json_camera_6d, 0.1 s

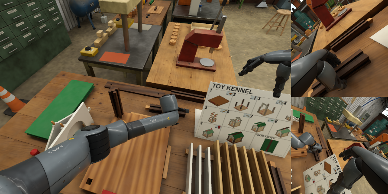R 378 -50 464, 0 67 75, -42 -68 60, 96, tips 17 -13 122, 29 106 123, 6 107 125, -18 107 121. L 138 79 830, 0 66 75, -20 74 -65, 41, tips 17 -18 123, 26 -76 125, 6 -75 125, -15 -75 121. Base. Head 0 49. Camera 700, 0 -66 -75
{"right": {"position": [0.378, -0.050, 0.464], "rotation": [-0.906, 0.313, -0.283, -0.423, -0.677, 0.603], "gripper": 0.096, "thumb": [0.017, -0.013, 0.122], "index": [0.029, 0.106, 0.123], "middle": [0.006, 0.107, 0.125], "ring": [-0.018, 0.107, 0.121]}, "left": {"position": [0.138, 0.079, 0.830], "rotation": [0.981, 0.150, -0.126, -0.196, 0.737, -0.647], "gripper": 0.041, "thumb": [0.017, -0.018, 0.123], "index": [0.026, -0.076, 0.125], "middle": [0.006, -0.075, 0.125], "ring": [-0.015, -0.075, 0.121]}, "base": [0.000, 0.000, 0.000], "head": [0.001, 0.848]}

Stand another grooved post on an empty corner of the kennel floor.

{"right": {"position": [0.377, -0.050, 0.464], "rotation": [-0.906, 0.314, -0.283, -0.423, -0.677, 0.603], "gripper": 0.096, "thumb": [0.017, -0.013, 0.122], "index": [0.029, 0.106, 0.124], "middle": [0.006, 0.107, 0.125], "ring": [-0.018, 0.107, 0.121]}, "left": {"position": [0.138, 0.079, 0.830], "rotation": [0.981, 0.150, -0.126, -0.196, 0.737, -0.647], "gripper": 0.033, "thumb": [0.017, -0.021, 0.123], "index": [0.025, -0.071, 0.125], "middle": [0.006, -0.070, 0.125], "ring": [-0.015, -0.070, 0.121]}, "base": [0.000, 0.000, 0.000], "head": [0.000, 0.848]}
